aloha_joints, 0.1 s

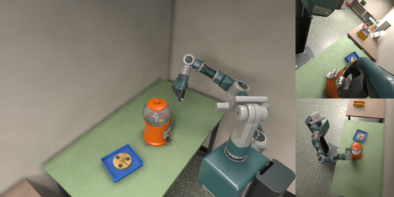R joints 98 45 -75 73 127 -105 -74, 529 -182 1145, 0 -1 -100, -42 91 -1, 15, tips 15 26 124, 15 67 125, 6 45 63, -10 42 56, -22 42 50. Torso joints 687. Base. Camera -162 555 1910, 64 -46 -61, -59 -81 -1
[1.712, 0.783, -1.313, 1.277, 2.216, -1.828, -1.287, 0.15, 0.015, 0.026, 0.124, 0.015, 0.067, 0.125, 0.006, 0.045, 0.063, -0.010, 0.042, 0.056, -0.022, 0.042, 0.050, 0.687, 0.000, 0.000, 0.000]

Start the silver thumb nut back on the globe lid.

[1.781, 0.713, -1.275, 1.233, 2.247, -1.886, -1.212, 0.00, 0.016, 0.045, 0.119, 0.018, 0.048, 0.119, 0.006, 0.045, 0.063, -0.011, 0.043, 0.056, -0.021, 0.042, 0.050, 0.686, 0.000, 0.000, 0.000]
